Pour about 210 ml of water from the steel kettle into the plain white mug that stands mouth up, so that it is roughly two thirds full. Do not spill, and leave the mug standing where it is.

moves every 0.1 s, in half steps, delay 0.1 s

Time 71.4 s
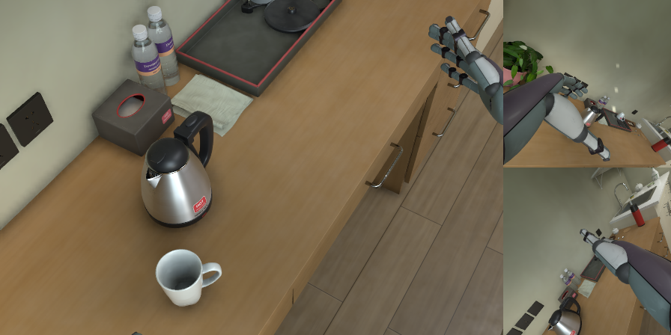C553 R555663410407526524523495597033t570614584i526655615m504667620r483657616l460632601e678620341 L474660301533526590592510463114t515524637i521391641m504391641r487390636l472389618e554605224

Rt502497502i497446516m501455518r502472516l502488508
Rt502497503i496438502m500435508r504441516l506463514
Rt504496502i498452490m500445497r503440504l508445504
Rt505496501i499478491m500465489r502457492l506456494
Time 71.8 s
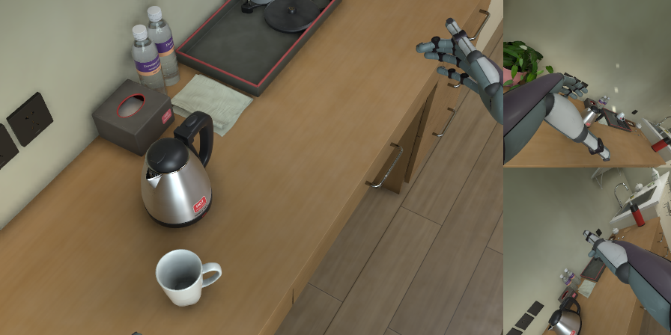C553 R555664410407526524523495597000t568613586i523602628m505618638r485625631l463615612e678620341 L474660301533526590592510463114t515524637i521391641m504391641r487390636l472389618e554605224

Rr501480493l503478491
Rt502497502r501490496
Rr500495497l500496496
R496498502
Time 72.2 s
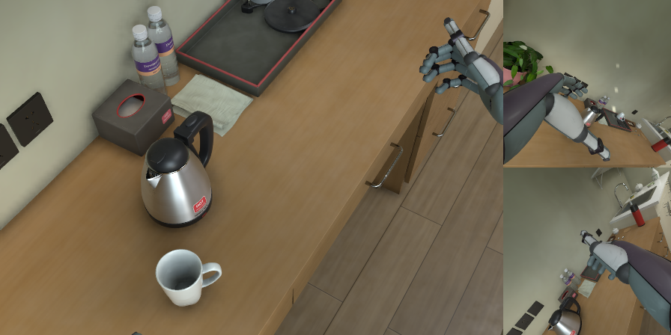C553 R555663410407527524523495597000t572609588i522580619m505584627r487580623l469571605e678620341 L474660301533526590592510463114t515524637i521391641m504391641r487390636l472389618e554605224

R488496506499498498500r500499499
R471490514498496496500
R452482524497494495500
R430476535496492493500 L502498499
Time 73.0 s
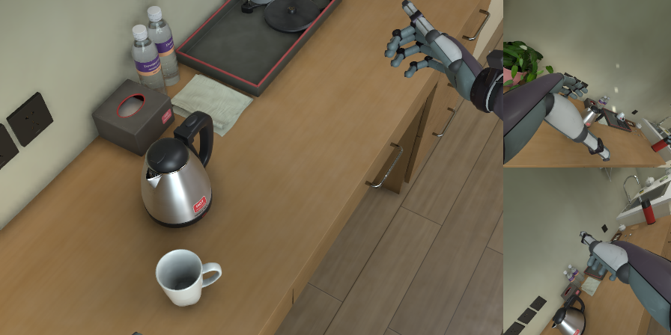C553 R539659417407532517516496599000t572608589i522580619m505584627r487578620l469568602e663611348 L474660301533526590592510463114t515524637i521391641m504391641r487390636l472389618e554605224

R370488552495482494500
R371498550496480496500
R371504550496480497500
R371512547495480498500
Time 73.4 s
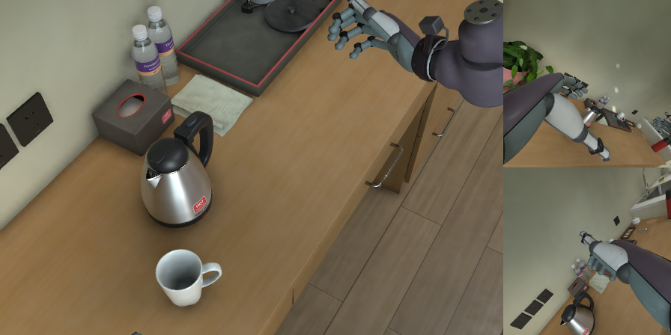C553 R518657425407537506506499600000t572608589i522580619m505584627r487578620l469568602e642606357 L474660301533526590592510463114t515524637i521391641m504391641r487390636l472389618e554605224

R371518547494480501500
R372526544493480504500
R373532546494480505500
R375540545493480508500
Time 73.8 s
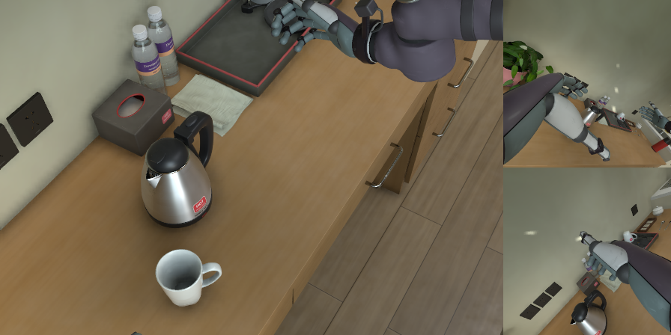C553 R496661432408537493494502600000t572608589i522580619m505584627r487578620l469568602e620607366 L474660301533526591592510463114t515524637i521391641m504391641r487390636l472389618e554605224

R379546548494480510500
R384554550493482513500
R388560552492482515500
R393570554494482519500
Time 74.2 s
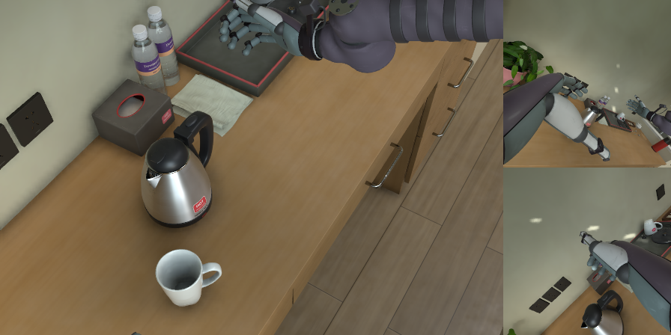C553 R475668438408534481481505598000t572608589i522580619m505584627r487578620l469568602e604617380 L474660301533526590592510463114t515524637i521391641m504391641r487390636l472389618e554605224

R402578559494482523500
R414588564496484527500
R429594572495488530500
R446604574497492533500
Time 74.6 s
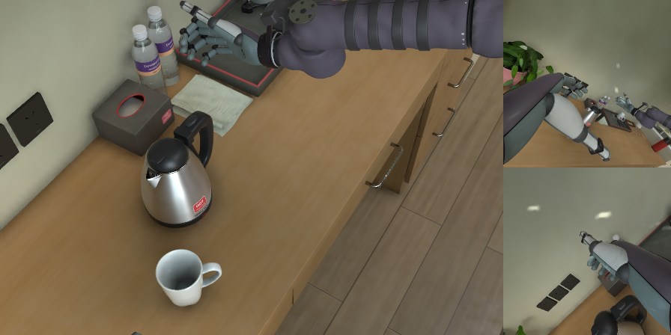C553 R457681446408523469469506595000t572608589i522580619m505584627r487578620l469568602e595640400 L474660301533527590592510463114t515524637i521391641m504391641r487390636l472389618e554605224

R463612577497494535500
R482622570498498532500
R495626556499500525500
R502622535499502516500
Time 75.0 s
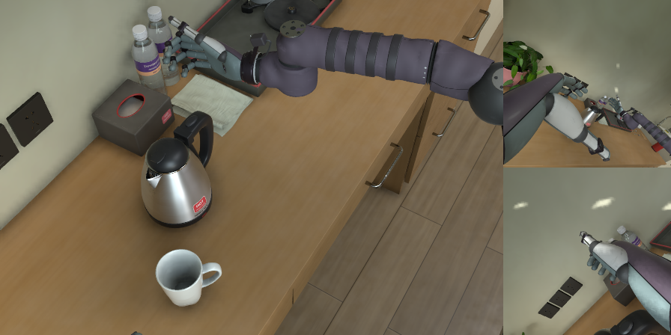C553 R449697457407507463463502593000t572608589i522580619m505584627r487578620l469568602e589676413 L474660301533527590592510463114t515524637i521391641m504391641r487390636l472389618e554605224

R502608517
R502582504
R502556499
R501532497
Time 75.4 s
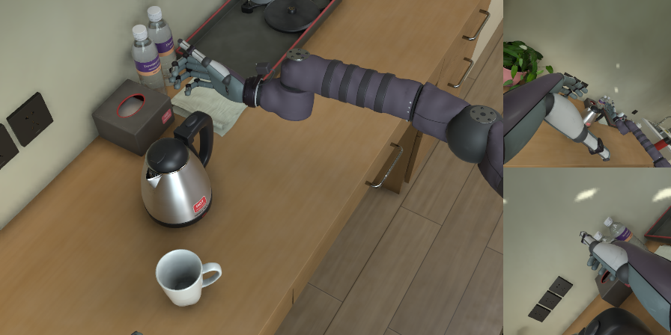C553 R449716462407500464464500593000t572608589i522580619m505584627r487578620l469568602e586698411 L474660301533527590592510463114t515524637i521391641m504391641r487390636l472389618e554605224

hold
hold
hold
hold
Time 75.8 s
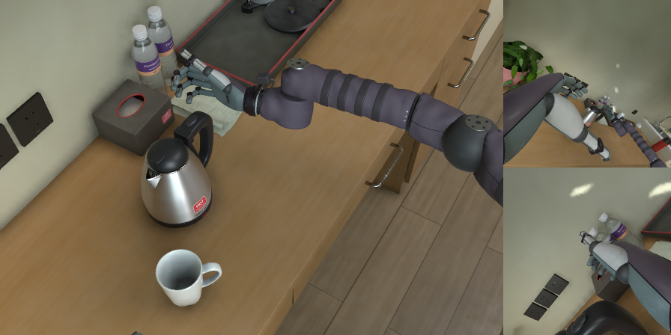C553 R449720461407500464464500593000t572608589i522580619m505584627r487578620l469568602e585701411 L474660301533527590592510463114t515524637i521391641m504391641r487390636l472389618e554605224

hold
hold
R504494498
hold
R504494498
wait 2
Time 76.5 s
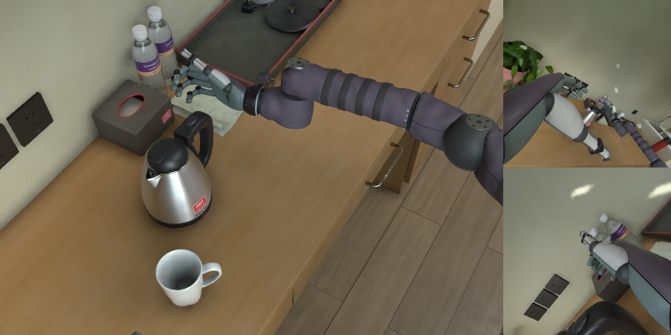C553 R449720461407500464464500593000t572608589i522580619m505584627r487578620l469568602e586701411 L474660301533527590592510463114t515524637i521391641m504391641r487390636l472389618e554605224

R504502494500498500500
R504510487500494500500
R509524473500488500500
R511536461500482500500
R515546450500478500500
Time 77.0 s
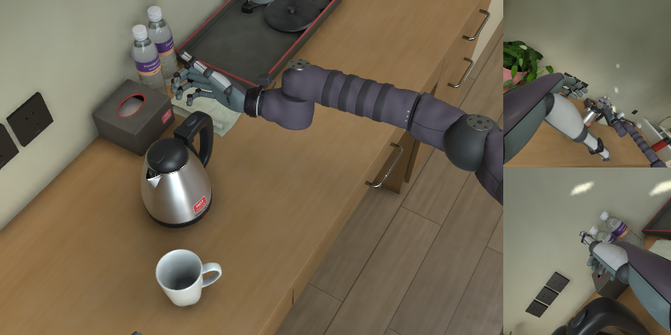C553 R449721460408500462462500592000t572608589i522580619m505584627r487578620l469568602e586701411 L474660301533527590592510463114t515524637i521391641m504391641r487390636l472389618e554605224

R516552443500474500500
R514548444500474500500
R513538446500474500500
R511522454500478500500
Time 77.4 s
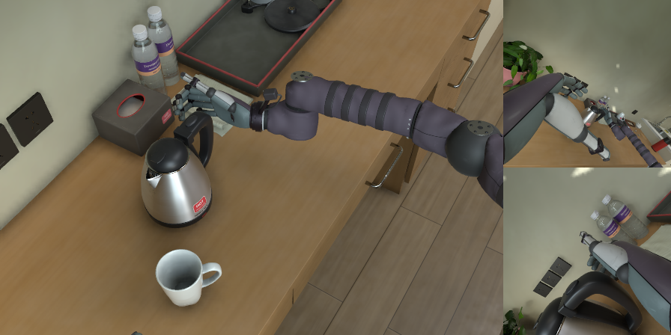C553 R452729451413500450450500587000t572608589i522580619m505584627r487578620l469568602e588706411 L474660301533527590592510463114t515524637i521391641m504391641r487390636l472389618e554605224

R508514458500480500500
R506506468500484500500
R503502476500488500500
R504500485500492500500
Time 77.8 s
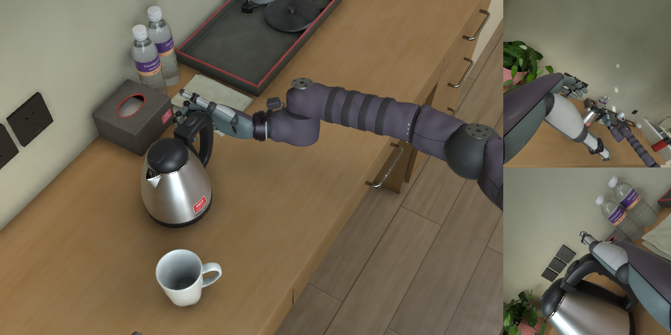C553 R453733443420500440440500580000t572608589i522580619m505584627r487578620l469568602e588707411 L474660301533527590592510463114t515524637i521391641m504391641r487390636l472389618e554605224

hold
hold
hold
hold
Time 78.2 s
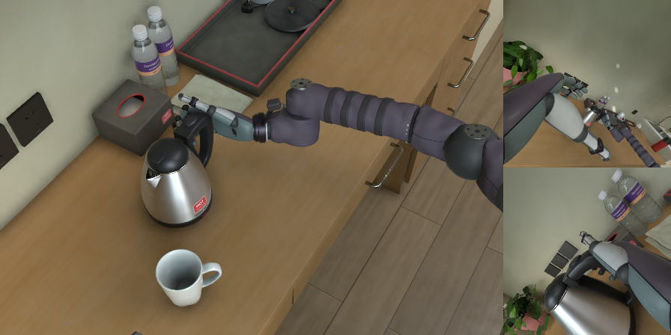C553 R454733441422500437437500578000t572608589i522580619m505584627r487578620l469568602e587707410 L474660301533527590592510463114t515524637i521391641m504391641r487390636l472389618e554605224

Ri499484490m500482490r501483490l502487492
hold
Ri500485490m500484489r501485489l502488491
Ri500488488m500487487r500488487l500501501
Ri500489488m500488486r500489487
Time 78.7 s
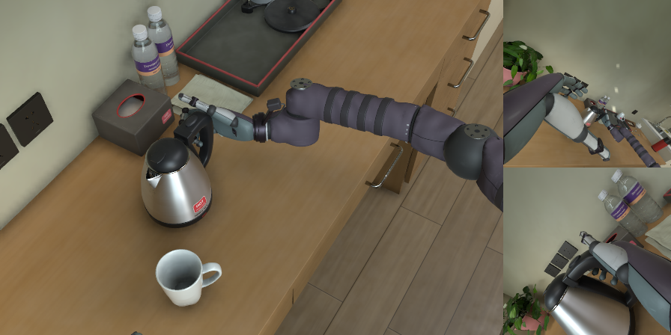C553 R454733442422500437437500578000t572608589i522564609m505565616r488560610l471555594e587707410 L474660301533527590592510463114t515524637i521391641m504391641r487390636l472389618e554605224

Ri500491487m500490486r500491486
Ri500502503m500492486r501494490
Rm501492485r500501503
Rm500493485
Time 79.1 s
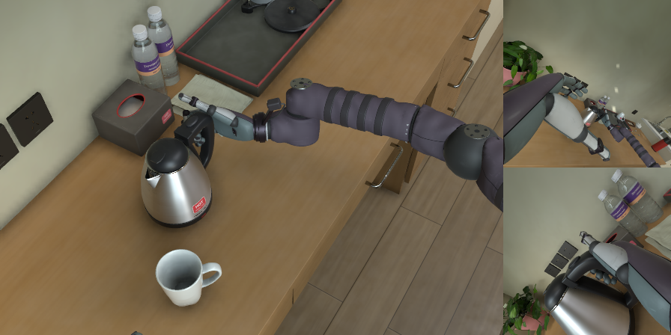C553 R454733442422500437437500578000t572608589i522552596m505551597r489547592l470558597e587707410 L474660301533527590592510463114t515524637i521391641m504391641r487390636l472389618e554605224

Rm500493484
Rt499501500i500498498m499500500r500499498l500497498
Rt497502500m500500499r500499498
Rt495502499i500497497m500500499r500498497l500497497
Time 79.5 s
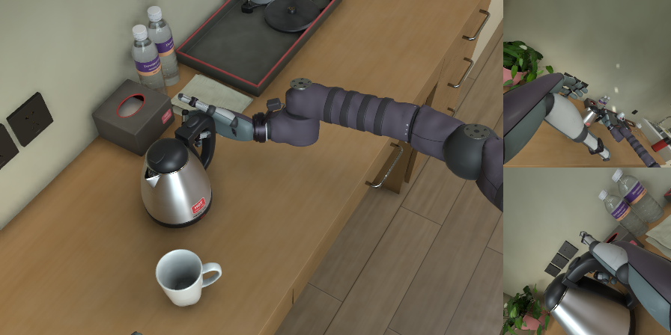C553 R454733441422500437437500578000t572609589i522557602m505542580r489550598l470557596e587707410 L474660301533527590592510463114t515524637i521391641m504391641r487390636l472389618e554605224

Ri500497496m501500498r500498497l501497497
Rm500500499
Rm500500499l500498498
R502496499498500501500t498501500i500499499r500499499
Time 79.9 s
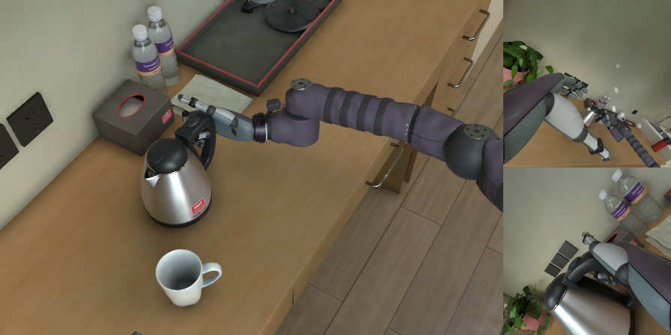C553 R454733441422500437437500578000t567611588i522553597m505543581r489547594l471553592e587707410 L474660301533527590592510463114t515524637i521391641m504391641r487390636l472389618e554605224

R503494501496500502500t496502499i500499499
R503488501494500505500t495503499i500499499r500499499
R503484501490500507500t495502499i500499499m500500499r500499499
R503478501487500509500i500499499
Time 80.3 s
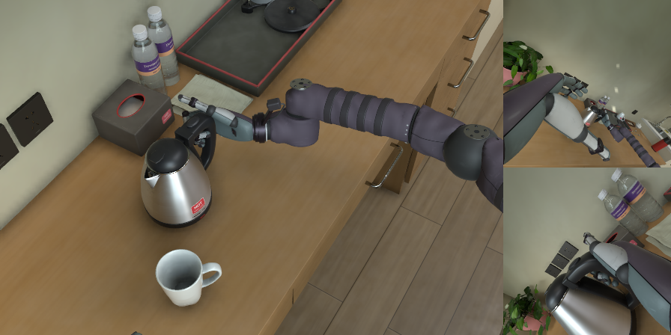C553 R454733441422498437437501578000t563612587i522552596m505543580r489546593l471552591e587707410 L474660301533527590592510463114t515524637i521391641m504391641r487390636l472389618e554605224

R503476501485500510500i500499499r500499499
R503468501485500510500i500499498r500499498l501498498
R502458499485500510500i500499497
R503448501487500509500i500499497r500499498l500498498
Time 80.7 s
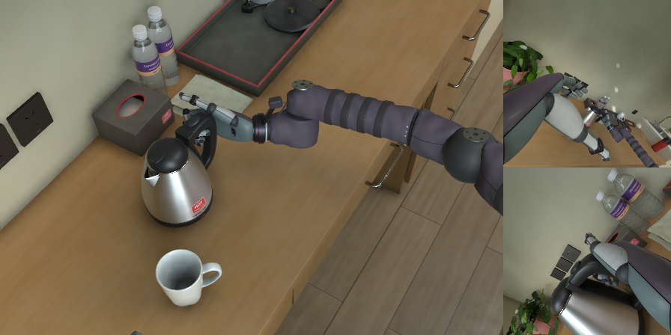C553 R454730442422489438437504578000t560614587i522550595m505542580r489545591l471552591e587709410 L474660301533527590592510463114t515524637i521391641m504391641r487390636l472389618e554605224

R504444498490500507500t499500500i500499497m500500499r500499498l500498498
R504446500494500505500i500499497r500499497l500498497
R504452498495500503500i500499496m500500498r500499497
R500460496i500499496r500499497l500498497
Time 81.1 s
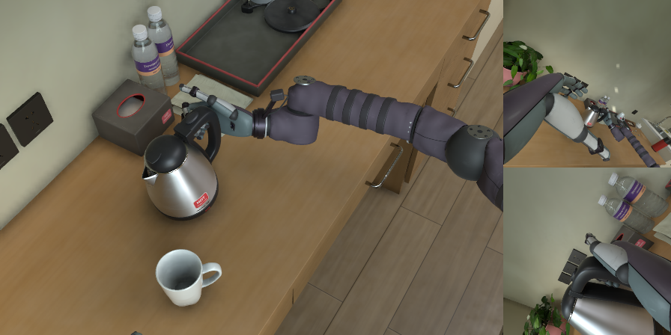C553 R454723442423482439437506578000t559614587i521548593m505542580r489544588l471549588e589707411 L474660301533527590592510463114t515524637i521391641m504391641r487390636l472389618e555605224

R500472496i500498497m500500497r500499497l500499499
Rl500499499
R501486497497500504500i500499497m500500497r500499497l500499499
Ri500499496m500500497
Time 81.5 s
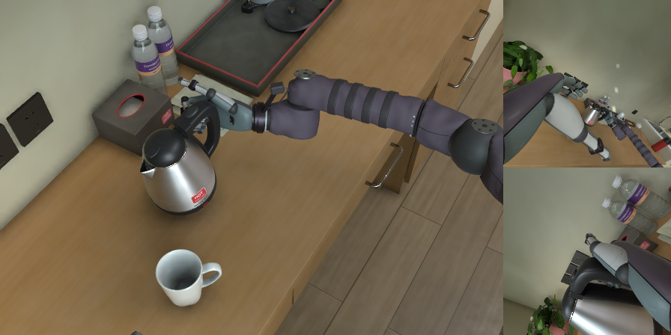C553 R454718442423482439437507577000t559614587i521546592m505541579r489543584l471548585e590705412 L474660301533527590592510463114t515524637i521391641m504391641r487390636l472389618e555605224

R501492497495500503500i500499496m500500497r500499497
Ri500499496m500500497l500499499
Ri500499496m500500497r500499497
Ri500499496m500500497
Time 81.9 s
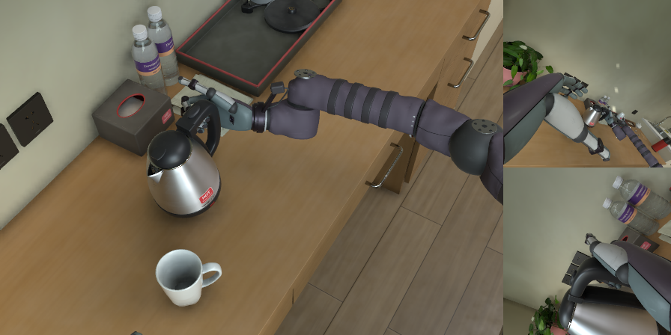C553 R454718442423481439437507577000t559614587i521544591m505540578r489542581l471547584e590705412 L474660301533527590592510463114t515524637i521391641m504391641r487390636l472389618e555605224

R503492496i500499496r500499497l501499499
R507490492i500499496m500500497
R512488485m500500496r500500498
R525482474500498500500i500499496r500500498l500499499
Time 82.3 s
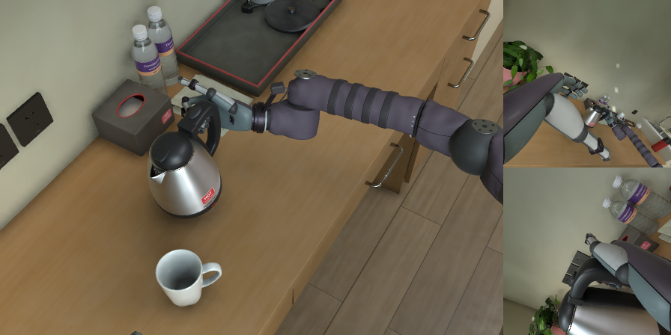C553 R454718442423481439437507577000t559614587i521542590m505539577r489541578l472545583e590705412 L474660301533527590592510463114t515524637i521391641m504391641r487390636l472389618e555605224

R536474460504498500500r500500498
R547464438510496497500i501499496m500500496r500500498l500499499
R547458420518496495500r500500498l500499499
R533454410527494491500r500500498
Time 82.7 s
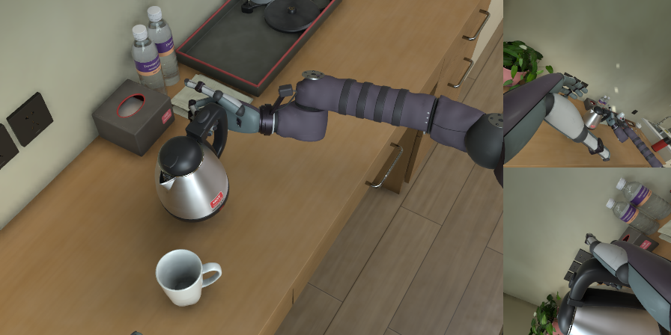C553 R459715437423483438437504577000t559614587i521540589m505538576r489541575l472544582e599705415 L474660301534527590592510463114t515524637i521391641m504391641r487390636l472389618e555605224

R511456407532496488500i500499496m501501496r500500498l500499499
R491460411536496486500r500500498l500499499
R482462415538498486500i500499496m500501496r500500498
R478468426538500486500i500499496m500501496r500500498l500499499
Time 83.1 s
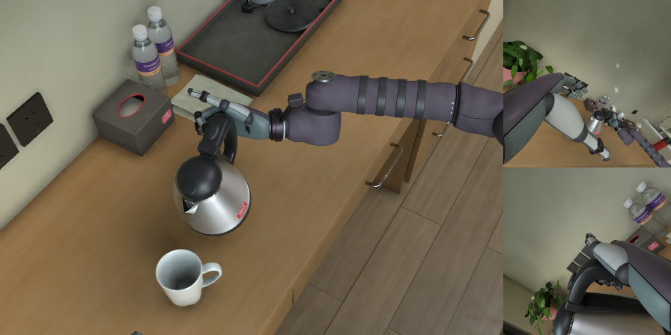C553 R463710422424498435435494576000t559614587i521538588m505536574r489541572l472543581e608697418 L474660301533527590592510463114t515524637i521391641m504391641r487390636l472389618e554605224

R480470434536500486500r500500498
R483476444532500488500i500500496m500501496r500500498l500499499
R489480456526500489500i500500496r500500498l500499499
R494484470519500493500m500501496r500500498
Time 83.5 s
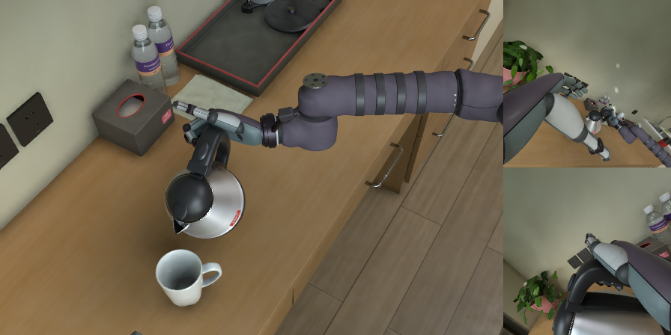C553 R459707411425517436434483573000t559614587i521537586m505535574r489540571l472542580e607686418 L474660301533527590592510463114t515524637i521391641m504391641r487390636l472389618e554605224

R497486481512500494500i501500496r500500498l500499499
R499492489r500500498
R501492493504500496500i501499496m500501496r500500498l500499499
hold
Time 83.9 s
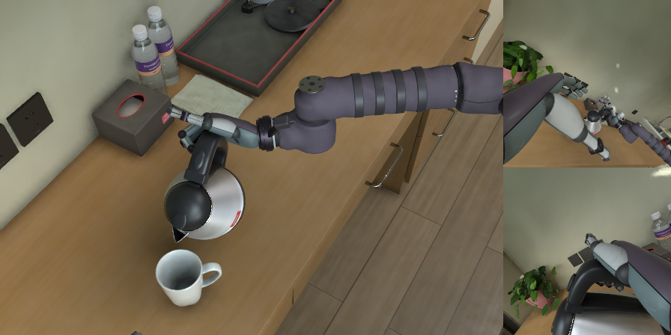C553 R458706407425525439434478572000t559614587i521536585m505535573r489540570l472541579e605680418 L474660301533527590592510463114t515524637i521391641m504391641r487390636l472389618e554605224

R504492498503500496500r500500498l501500499
Ri500500496m500501496r500500498l501500499
hold
R502494499i500500496r500500498l500499499
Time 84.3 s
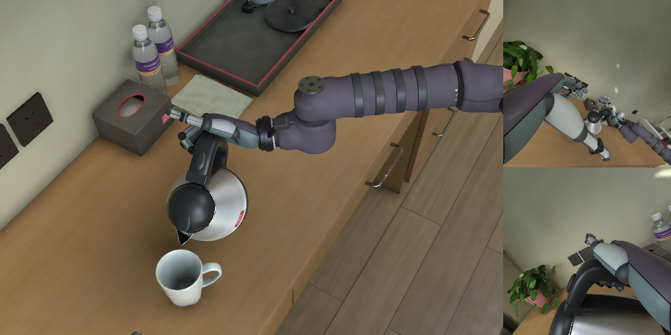C553 R458706407425526439434477571000t559614587i521535584m505534572r489539569l473541578e605679418 L474660301533527590592510463114t515524637i521391641m504391641r487390636l472389618e555605224

R502494499500500496500
R501494497502500495500i500500496l500499499
R497494495506500490500m501501496r500500497l500499499
R493494490512500485500
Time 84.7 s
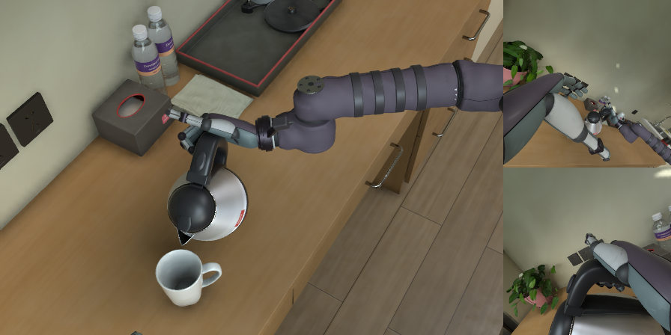C553 R458706407426527439433477571000t559614587i521534584m505534572r489539569l473540577e605678418 L474660301533527590592510463114t515524637i521391641m504391641r487390636l472389618e554605224

R488494486519500479500i501500496l500500499
R487490482522500478500m500502495l500500499
R487490482524502477500
R487490484525502478500i500500496l500500499
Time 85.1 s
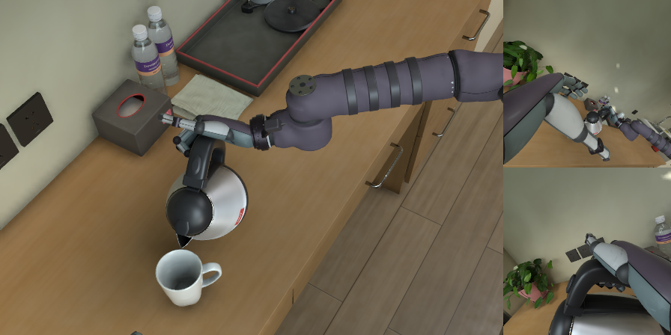C553 R456707405428538441431477569000t559614587i521534583m505533571r489538568l473539575e601668415 L474660301533527590592510463114t515524637i521391641m504391641r487390636l472389618e554605224

R492488484524502481500
R494484483523502484500l500500499
R498484483521502487500i500499497m500502496l500500499
R499484485517500489500i500499497
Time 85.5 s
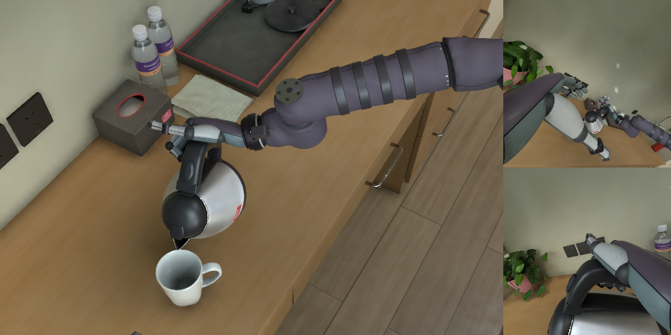C553 R454707402432551448430474567000t559614587i521533581m505533571r489538568l473539574e595654408 L474660301533526590592510463114t515524637i521391641m504391641r487390636l472389618e554605224

R501488488514500493500l500500499
R502490490510500493500t502500500i500500496
R503492492508500494500t506498501m500502496l500500499 L502498499
Rt508497502i501499497l500500499
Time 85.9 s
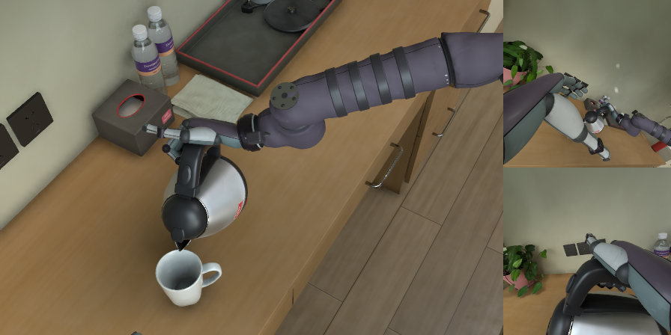C553 R453706401433557452430471565000t559614587i521532580m505533570r489538568l473539573e593648404 L474660301533526590592510463114t515524637i521391641m504391641r487390636l472389618e554605224

Rt510496502i501499497
Rl500500499
Ri500500496
Rm501502496l500500499
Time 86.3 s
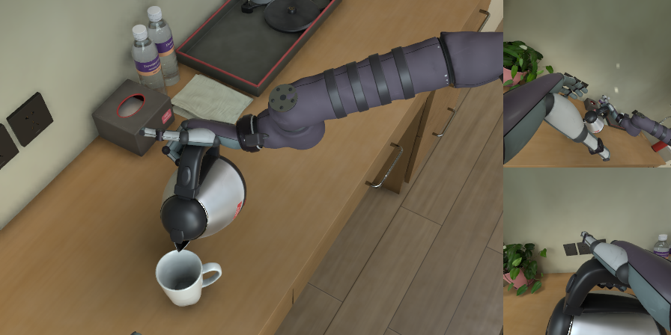C553 R453706400433558453429471565000t571609589i521532579m505533570r489538568l473540572e592647403 L474660301533526590592510463114t515524637i521391641m504391641r487390636l472389618e554605224

Rl500500499
hold
R504496498l500500499
R505498497
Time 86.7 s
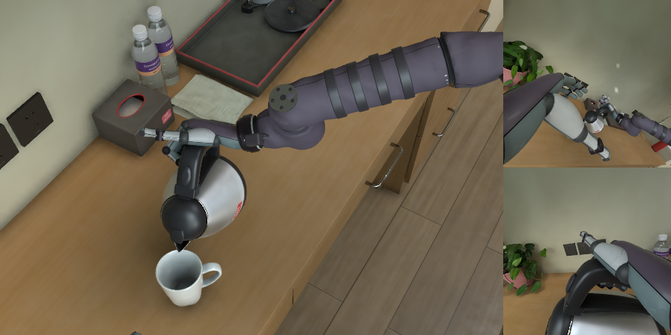C553 R453706400433558453429471565000t572609589i521532579m505532570r489538568l473540571e592647403 L474660301533526590592510463114t515524637i521391641m504391641r487390636l472389618e554605224

Rl500500499
R506496499l500500499
R504494500503500496500
Rl500500499
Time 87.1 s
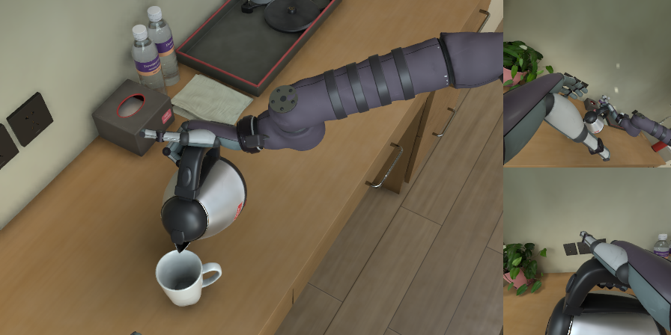C553 R453706400433558453429471565000t572609589i521532579m505532570r489538568l473540570e592647404 L474660301533526590592510463114t515524637i521391641m504391641r487390636l472389618e554605224

hold
Rl500500499
hold
Rl500500499
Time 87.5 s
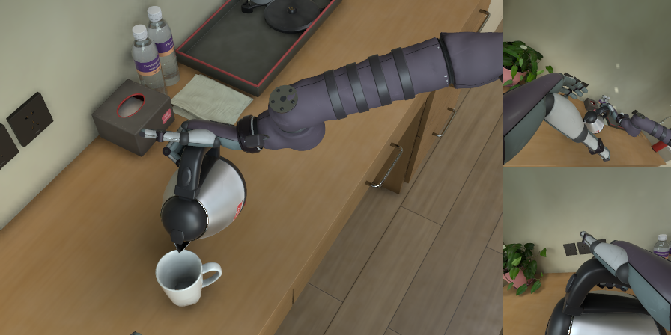C553 R453706400433558453429471565000t572609589i521532579m505532570r489538568l473540569e592647404 L474660301533526590592510463114t515524637i521391641m504391641r487390636l472389618e554605224

hold
Rl500500499
hold
Rl500500499
